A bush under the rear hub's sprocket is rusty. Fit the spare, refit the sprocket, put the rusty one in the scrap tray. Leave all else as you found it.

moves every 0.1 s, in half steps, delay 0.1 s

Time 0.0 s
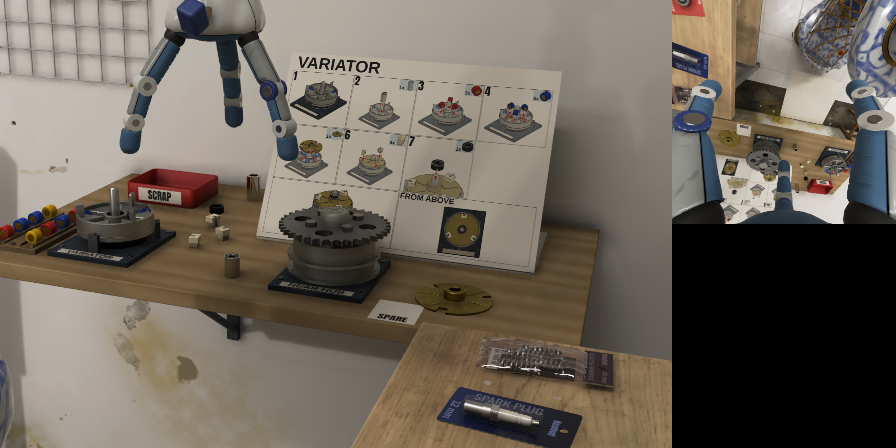C519 R469546460500600500417500556142t500418647i571541647m429541647e391481440

hold
B503499500
B509498500
B518495500
B527493500
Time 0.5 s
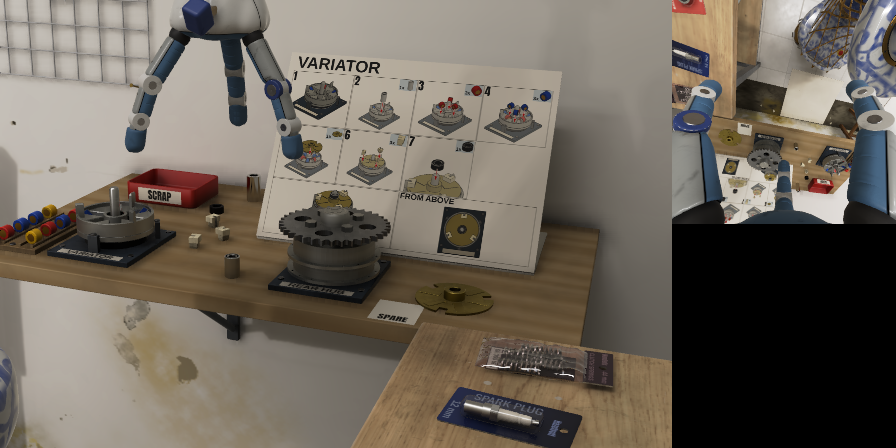C519 R471546461501600501417500556142t500418647i571541647m429541647e392481441

B534490501
B539489501
B543488501
B545488500
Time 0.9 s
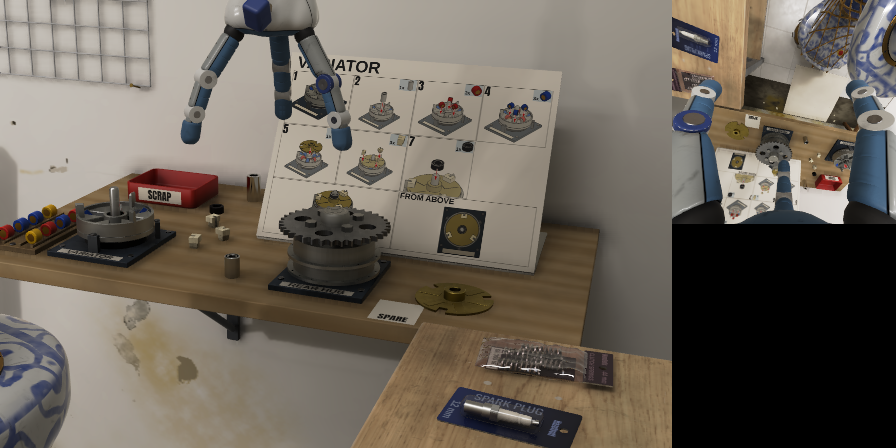C519 R483546471500600501417500556142t500418647i571541647m429541647e403481450

B544488500
B542489500
B537490501
B531491501
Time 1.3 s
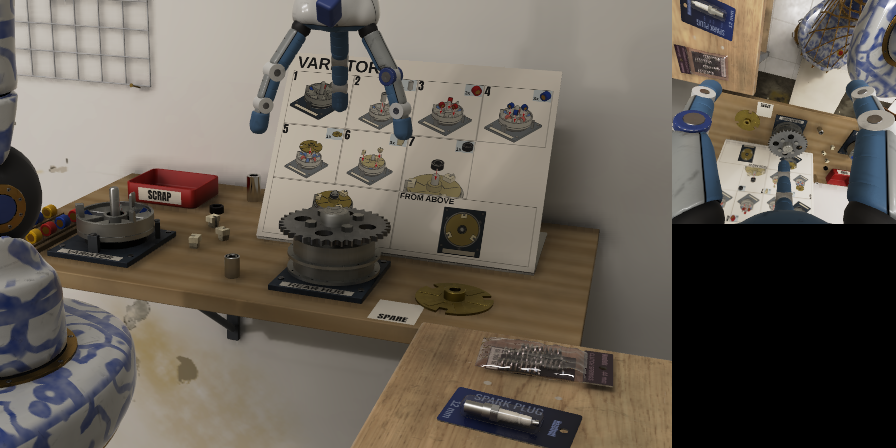C519 R498546484500600500417500556142t500418647i571541647m429541647e418481463

B524493500
B516496500
hold
hold
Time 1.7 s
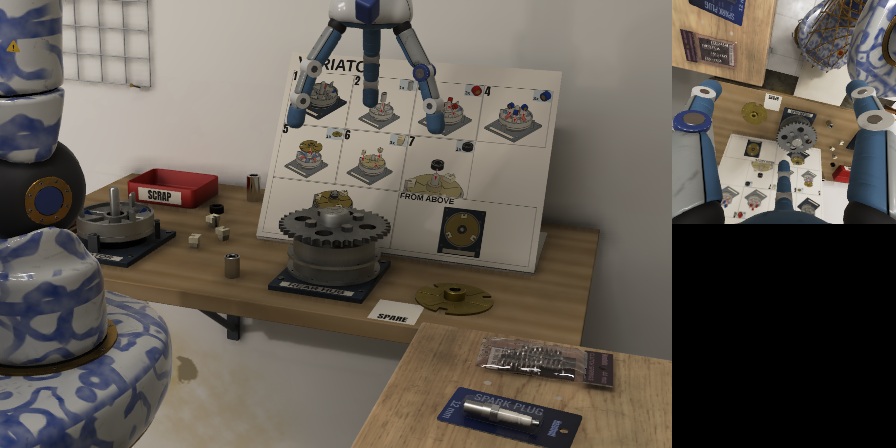C519 R505547491500600500417500556142t500418647i571541647m429541647e427481470

hold
hold
hold
R503504509
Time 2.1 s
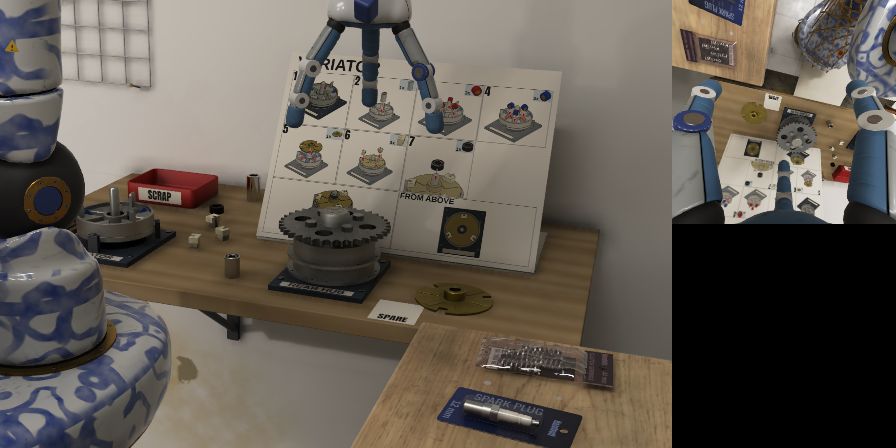C519 R505546490500600500417500556142t500418647i571541647m429541647e427481470

R509524544499502499500
R518560605497504497500
R514600667497504497500
R492628702499506499500
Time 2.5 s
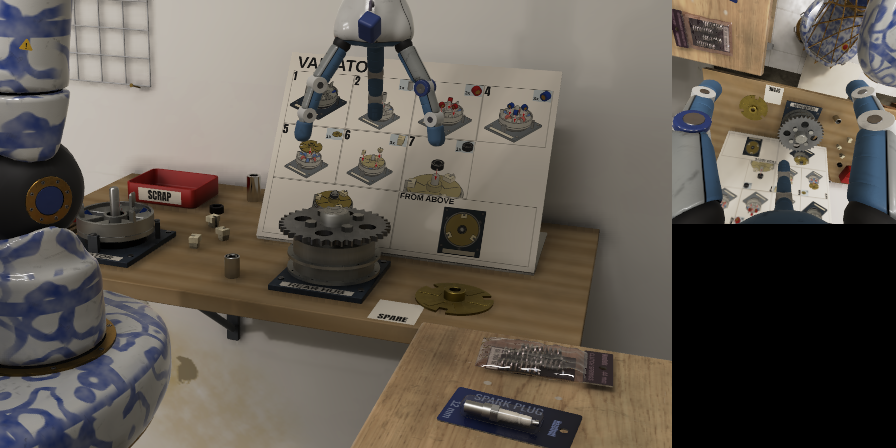C519 R507555505501600499418502557142t500418647i571541647m429541647e431481475

R462636700503508500500
R446620663504506501500
R454580602504504501500e522520549
R476534545
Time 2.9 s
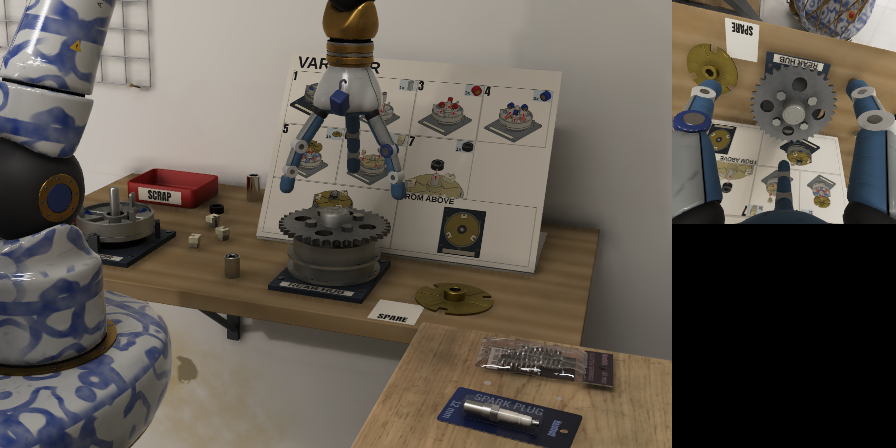C519 R499581543500600498420501560142t500418647i571541647m429541647e442487495

R493508510
hold
hold
hold
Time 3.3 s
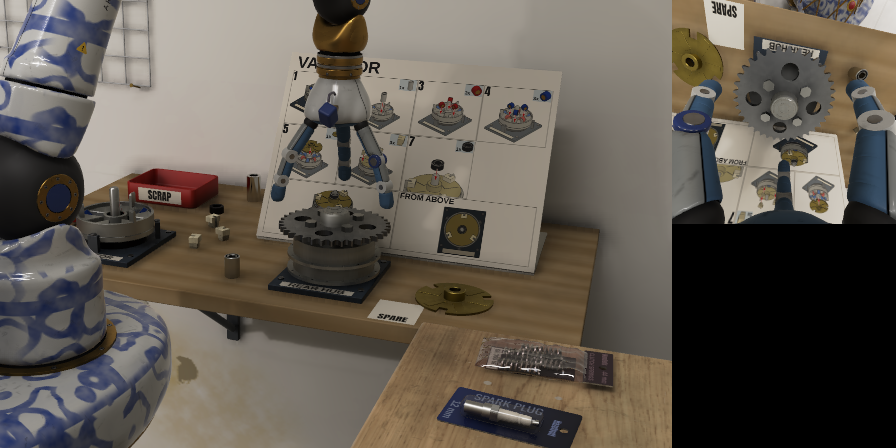C519 R498584546500600500421500561142t500418647i571541647m429541647e443488497

Rt500496498i504502498m496502498
Rt500487492i512507493m488507493
Rt500479486i519511487m481511487
Rt500478483i520512484m480512484
Ri514508488m486508488
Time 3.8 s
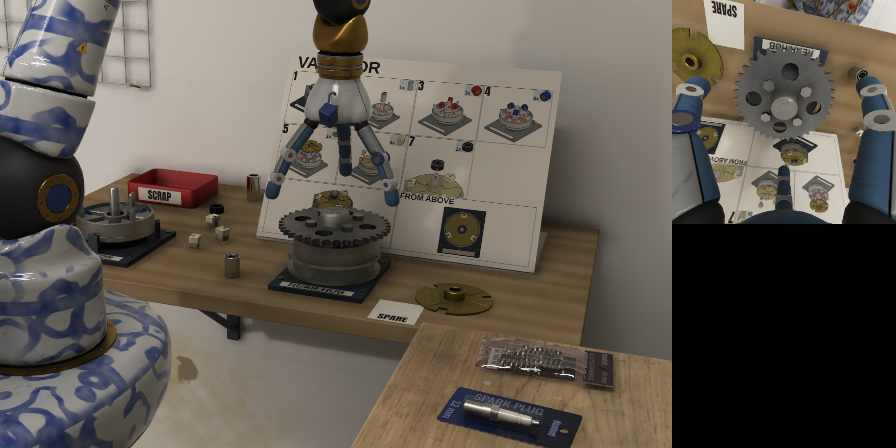C519 R498584546500600500421500561142t500406639i581547641m419547641e443488497

hold
hold
hold
R500520497t500502502i498499502m502499502
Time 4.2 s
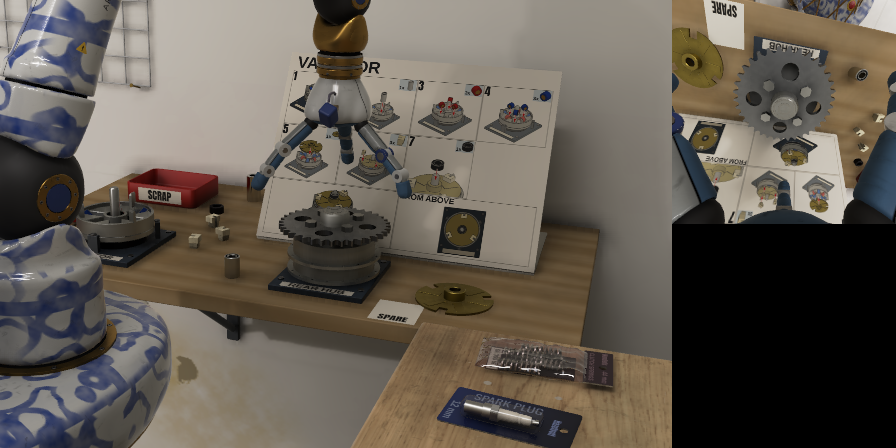C519 R498584546500600500421500561142t500391627i595555629m405555629e443488497

R499542496t500508507i492495505m508495505
R500552497t500512510i489493508m511493508
R499550499t500512510i489494508m511494508
R499540499t500512509i490495508m510495508
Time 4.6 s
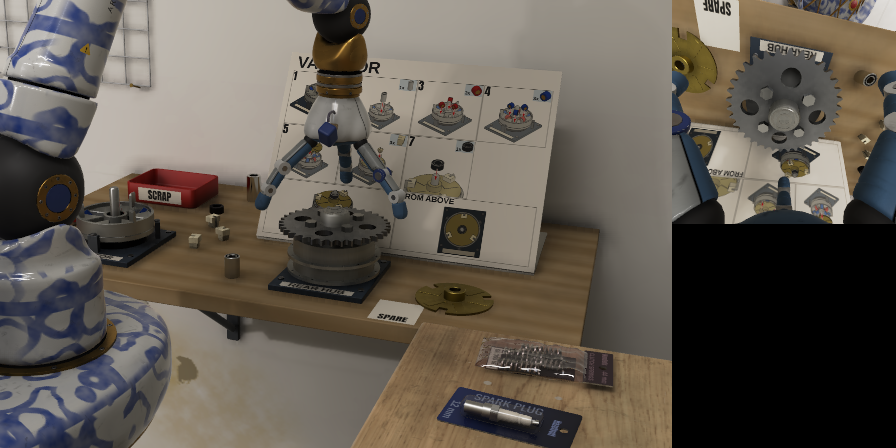C519 R498591545500600500421500561142t500398634i588550634m412550634e445490499

R500528500t500507503i491495505m509495505
R500514500t500502501i499499501m501499501
R500506500t500504503i497498503m503498503
Rt500508505i493496505m507496505
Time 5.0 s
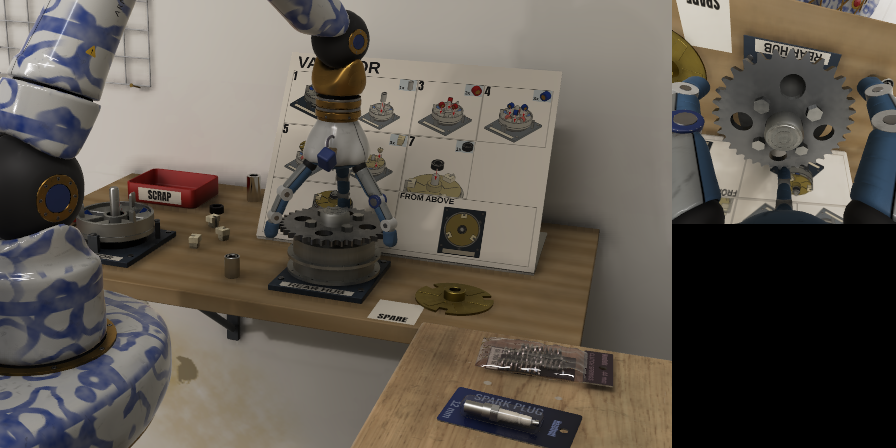C519 R498598546500600500421500561142t500409641i578545641m422545641e447491501

Rt500510506i490494506m510494506
Rt500510503i489494504m511494504
Rt500508501i491495501m509495501
Rt500500499i493496503m506497503
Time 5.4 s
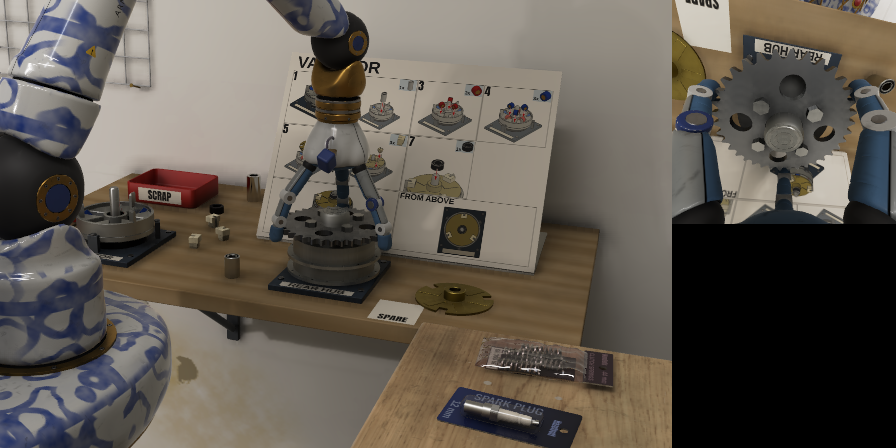C519 R497598545500600500421500561142t500418646i571541646m430541646e447491501

Rt500512504i474485507m525486507
Rt500528506i455474505m545474504
Rt500537505i445469500m554469499
R501498499t500537505m553470499
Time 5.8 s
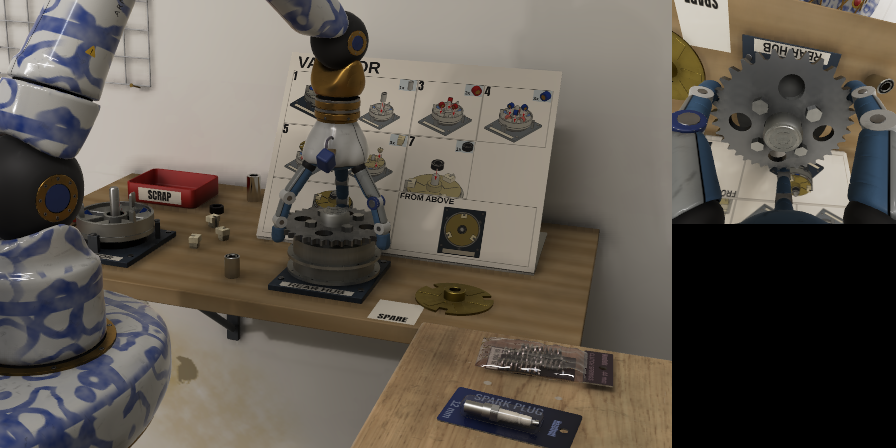C519 R497598546500600500421500561142t500419646i568538647m432538647e447491501

R501482499
R501462499
R503436500
R511418497
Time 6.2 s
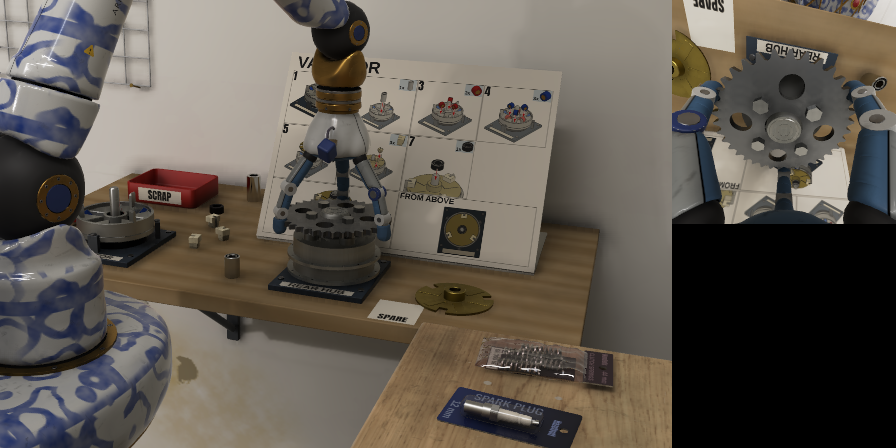C519 R498593545500600500421500561141t500420646i568538647m433539647e446490500

R533428488
R554450478
R577474470
R591488465
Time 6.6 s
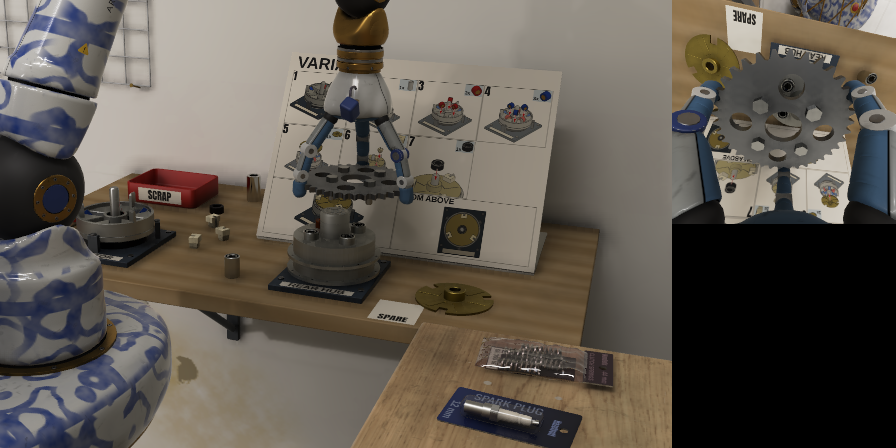C519 R506581542500600500421500561141t500420646i568538647m433539647e446489496

R596496461m551469500
R597498460
R597498462
R597496462
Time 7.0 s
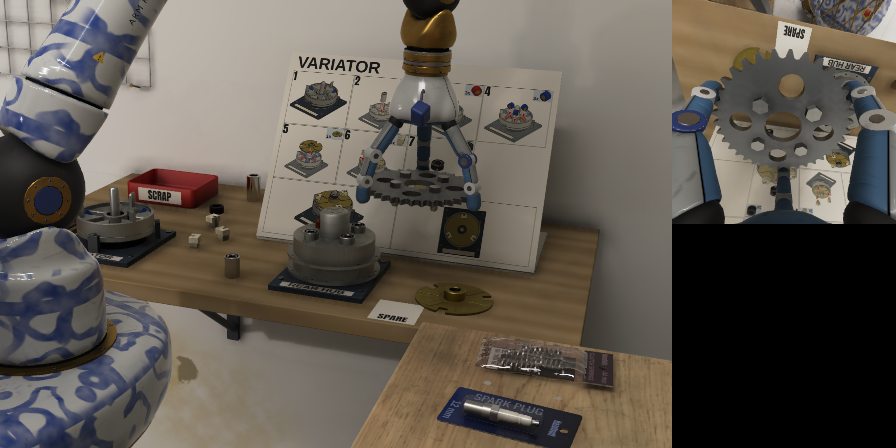C519 R527580534499600500421500561141t500420646i568538647m433538647e457494498

R597496462
R596500461
R591514462
R584532466e565564501
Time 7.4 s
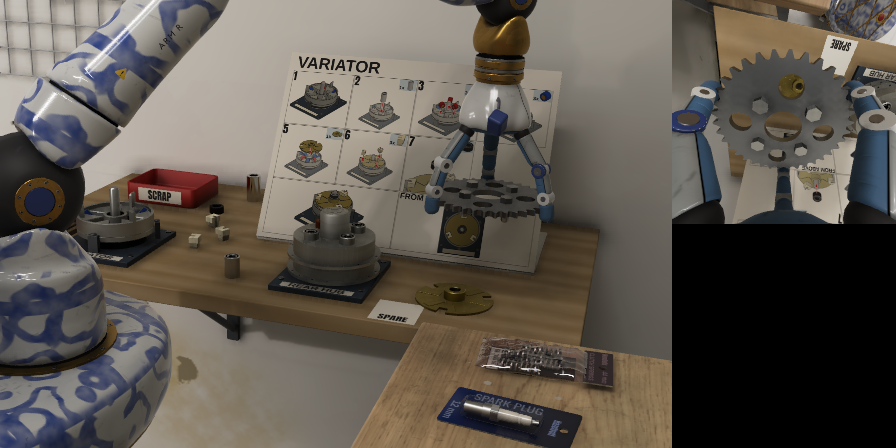C519 R550582525499600500421500561141t500420646i568538647m432538647e476508498

R564558474501500499500e554560504
R541576482t500537505i447471500m551469500
R520580492
R504574499
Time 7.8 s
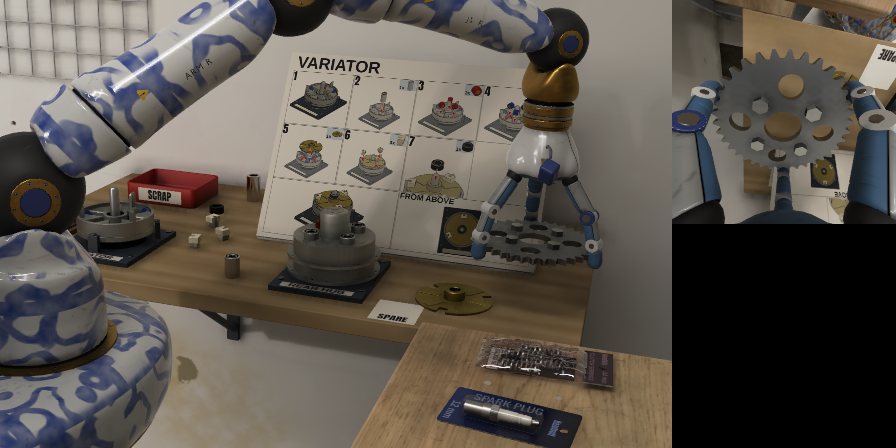C519 R561595521499600500421499561141t500419646i568538647m432538647e484518499

R499564501
R497550500
R497534500
R497522500
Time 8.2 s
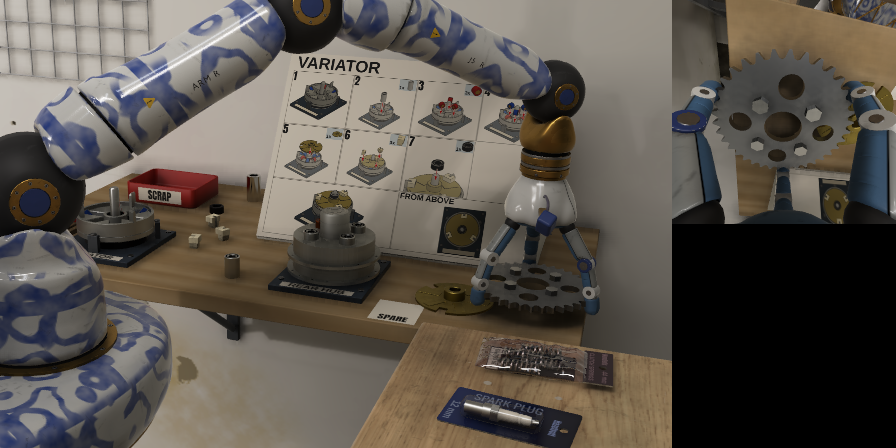C519 R561609522500600500421500561141t500419646i568538647m432538647e487522500

hold
R499504499
Rt500538505i449470500m551469500
hold
R500506497t500528506i461477504m539476504
R501508499t500509503i487493504m513492504
Rt500499500i500500501m500500501
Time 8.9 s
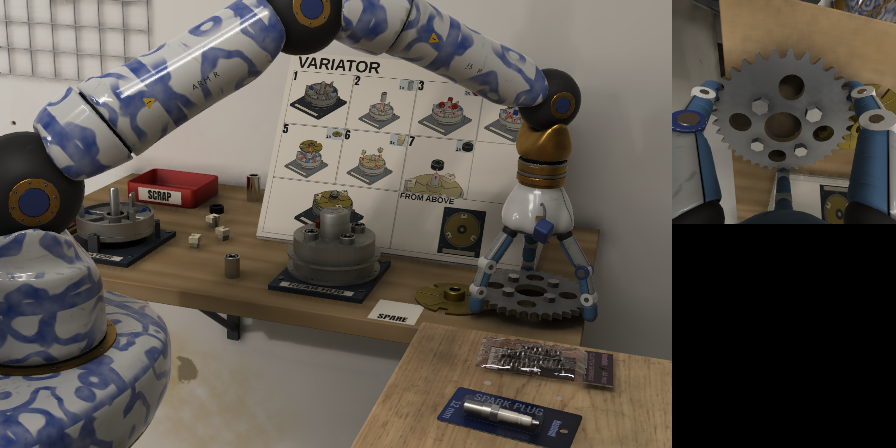C519 R561610522500600500421500561141t500419646i568538647m432538647e487523500

Rt500499500i501501500m499500500
R499508499t500499501i500500501m499500501
Rt500499500i500500501m500500501
R499500499t500496499i503502499m498502499
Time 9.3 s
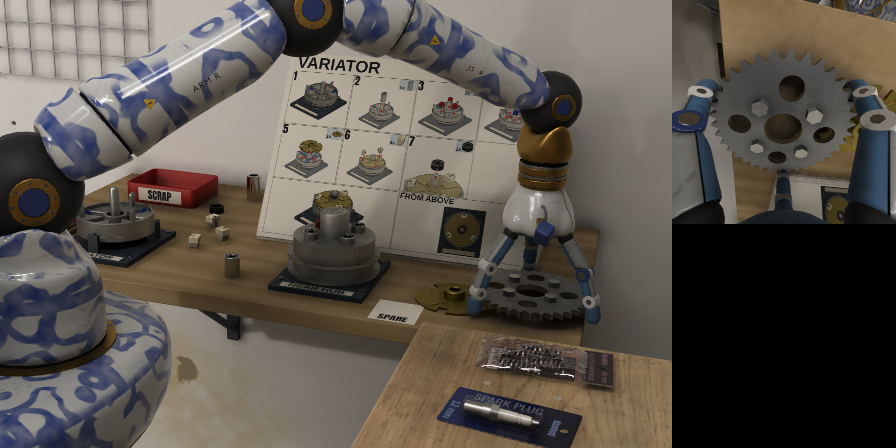C519 R561611522500600500421500561142t500416645i571540646m428540646e487523500

R500484500t500494496i506504496m495504496
R500468500i507505495m495505495
R500452500t500498498i504503497m496503497
R500450500t500501500i501501499m499501499
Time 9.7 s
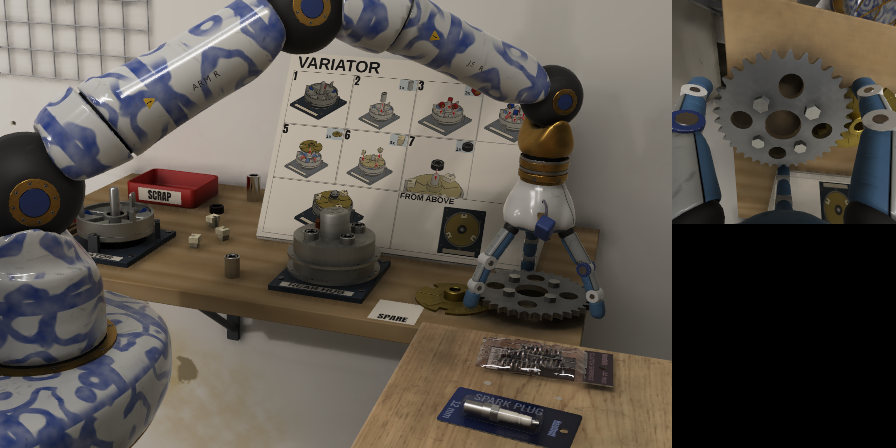C519 R561608522500600500421500561142t500410642i576544643m424544643e487522500

R500468500
hold
hold
hold
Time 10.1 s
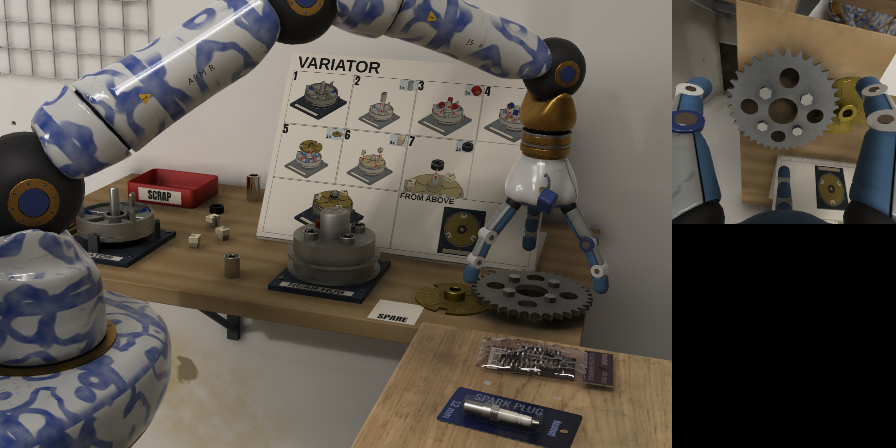C519 R561601521500600500421500561142t500411642i577544643m423545642e485520499

Rm501500501
Rt500502502i498499502m502499502
Rt500505503i496498503m504498503
Rt500506504i494497504m505497504
Rt500505503m505497503
hold
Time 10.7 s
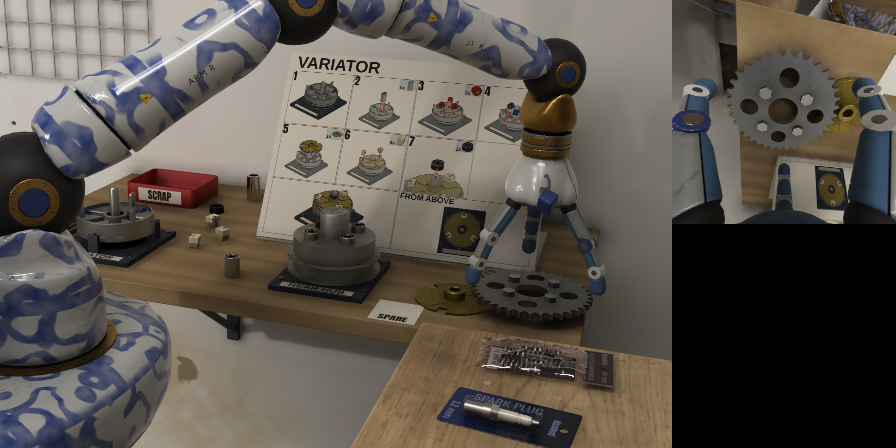C519 R561601521500600500421500561142t500415645i574543645m426543645e486520499

hold
hold
hold
R499478501500496500500t500506500i495497500m505497500
R494456503500490500500t500511500i490494500m510494500
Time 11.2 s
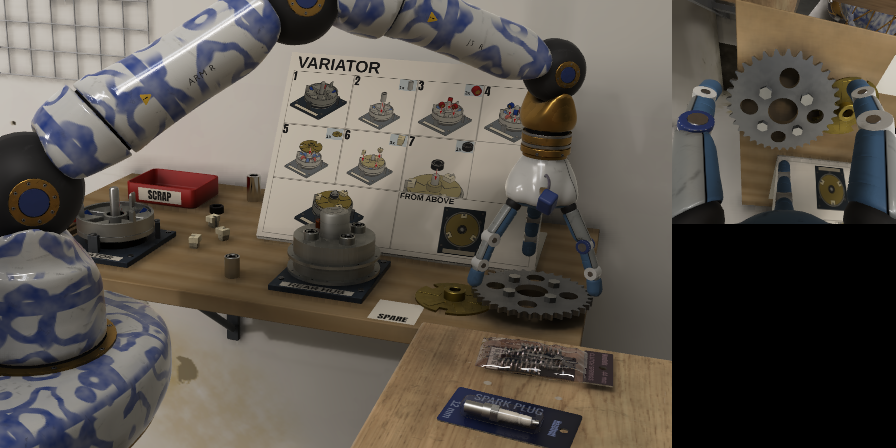C519 R561601521500600500421500561142t500418647i571541647m429541647e486520499

R481440510500486500500t500510500i490494500m510494500
R467434518500484500500t500508499i491495499m509494499
R446444527500482500500t500506499i491495499m509494499
R426460535500482500500t500506500i491495500m510494500
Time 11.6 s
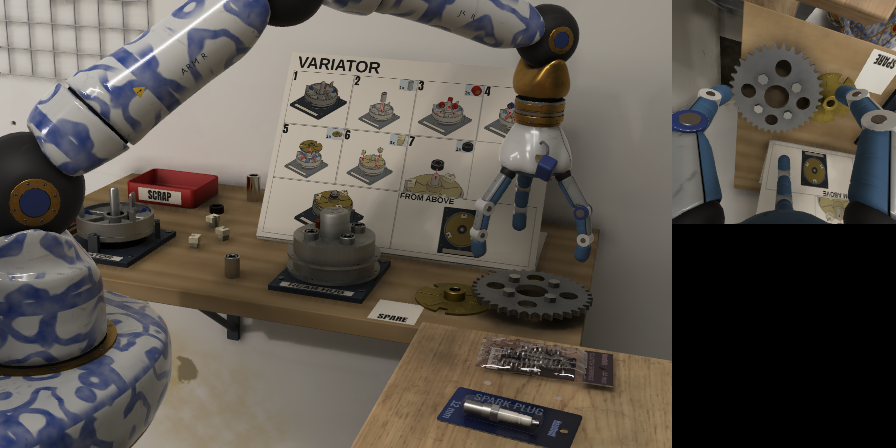C519 R557590523500600500415500553122t500430647i560534647m441534647e481514498

R414478541499480501500t500506500i490494500m511494500
R410490545499480501500t500507500i489494500m511494500
R410498545500480503500t500508500i490494500m511494500e440460510
R409498543500480503500t500508500i490494499m511494497
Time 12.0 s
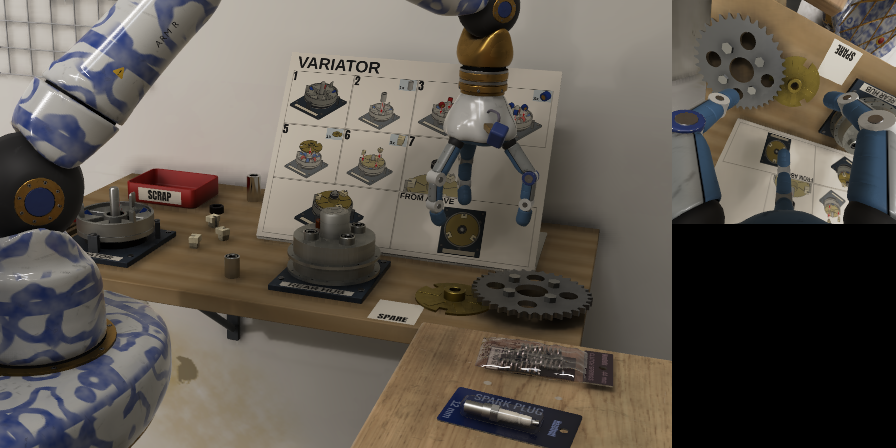C519 R539585532501600500409501541098t500438647i548528647m453527646e468502499

R410498545500480500500t500508500i490494495m511494493
R410498545500480500500t500509499i490494491m510494489
R409500543500480503500t500509499i489494487m511494489
R410500542500480503500t500510497i490494491m510494493
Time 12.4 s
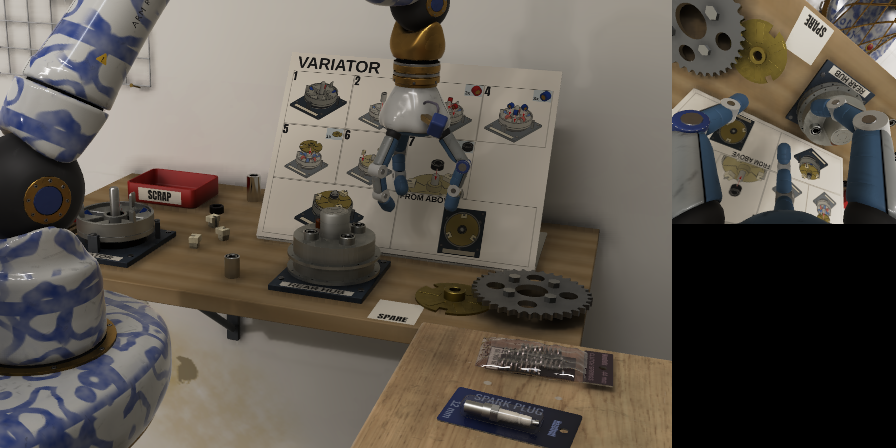C519 R520584541501600500404501526070t500449647i534520642m468519640e456494499

R417500541499480501500t500512492i490494495m509495497
R424500537500482500500t500512489i491495499
R434504533501486501500t500512489i495497499m505497499
R449508524501488501500t500510494i497498500
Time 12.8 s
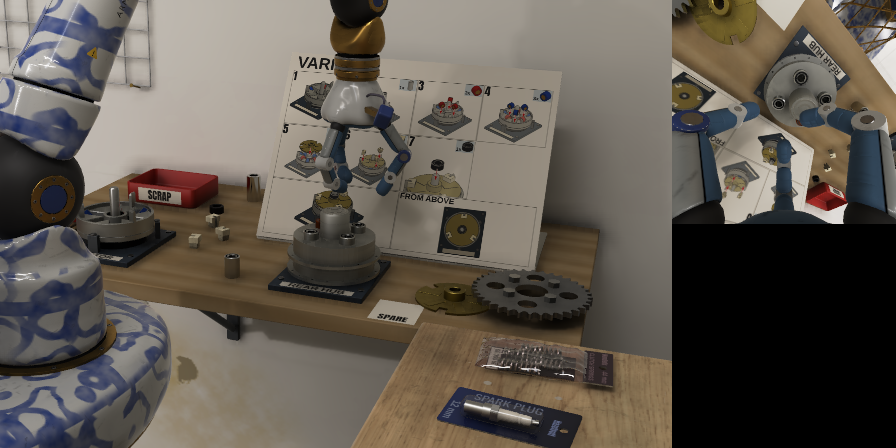C519 R500585551501600500401501511039t500465637i521512633m479512633e446490498

R469518516499490501500t500508498
R484524507499494501500t500506499
R494516503t500505500
R499506501
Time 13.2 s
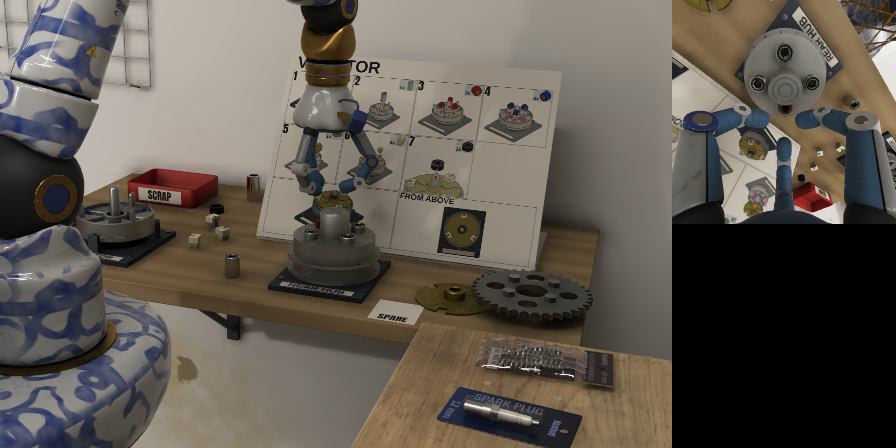C519 R494588553500600499400500505030t500475633i520511633m481511632e446490499

Rt500502500
R500500500
hold
hold
R501516499500498500500
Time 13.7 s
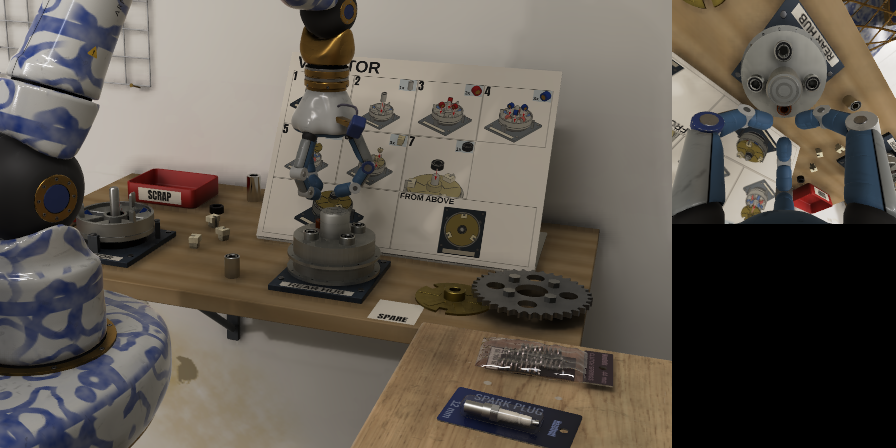C519 R493589553500600500400500505028t500478633i519511633m481511632e446490500

R503534497
R501542499
R500540500
R500532500
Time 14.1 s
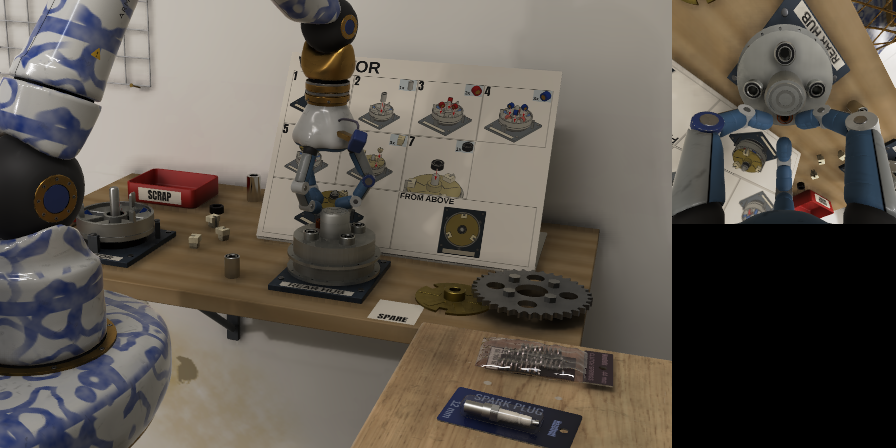C519 R494595553500600500400500504028t500478633i519511633m481511632e448492502

R499524499
R499514499
R500508500t500502500i497499500m502499500
R501506499t500504500i495497499m504498500
